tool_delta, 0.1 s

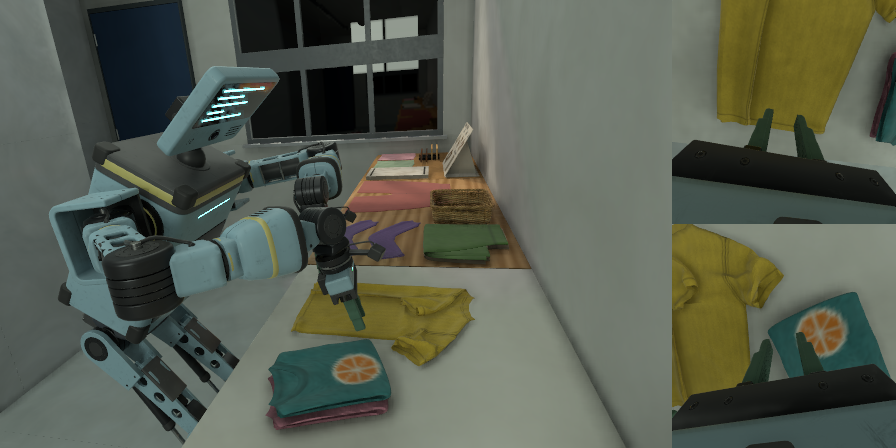R 13 445 737, 28 96 2, -5 3 -100, 34. L -60 448 978, 8 99 -8, -22 -6 -97, 30. Base. Camera 556, -2 31 95, 100 7 0

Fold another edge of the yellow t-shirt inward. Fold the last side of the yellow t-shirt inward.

R525503514499502497495 L486528511500498500500 B500500500
